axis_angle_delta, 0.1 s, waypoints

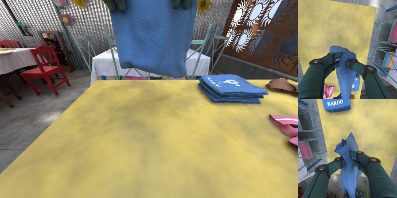R 509 -70 1114, 17 2 -98, -98 -1 -17, 2, tips 0 -7 145, 12 10 147, -12 14 145. L 508 71 1108, 17 0 -99, 99 0 17, 0, tips 0 0 143, 12 -17 146, -12 -18 145. Base. Head 0 35. Camera 196 1 1057, 82 0 -57, 0 -100 0

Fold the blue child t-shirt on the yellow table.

right position: 0.0 -0.1 0.0; rotation: 0.65 0.18 0.74 0.2; gripper: 0.0; thumb: 0.0 2.4 -1.4; index: 0.0 -2.0 -0.9; middle: 0.0 -1.5 -0.6
left position: 0.0 -0.1 0.0; rotation: 0.88 -0.20 -0.43 0.1; gripper: 0.0; thumb: 0.0 -1.8 -1.2; index: 0.0 1.8 -0.7; middle: 0.0 1.5 -0.5
base: -0.1 -3.2 0.0
head: -0.3 -0.3
